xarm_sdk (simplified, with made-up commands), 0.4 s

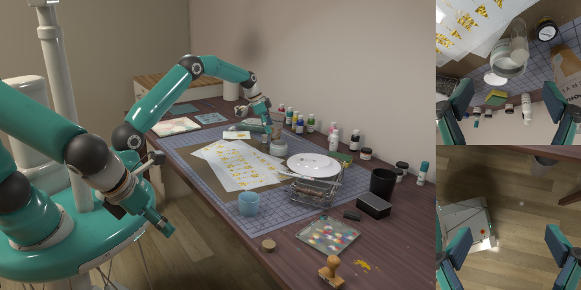R 452 -75 992, 11 50 -86, 98 -21 0, 95. L 305 764 901, 40 18 -90, -41 91 0, 90. Camera 910 -496 1443, -52 75 -41, 82 57 -1
right.set_servo_cartesian([452.3, -75.0, 992.0, 179.9, -30.9, 77.7])
right.set_gripper_position(838)
left.set_servo_cartesian([305.2, 764.2, 901.2, -179.9, 25.9, -155.7])
left.set_gripper_position(797)

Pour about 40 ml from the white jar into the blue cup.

right.set_servo_cartesian([452.2, -75.1, 992.0, 179.9, -30.9, 77.7])
left.set_servo_cartesian([312.4, 768.0, 884.4, -179.9, 25.9, -155.7])
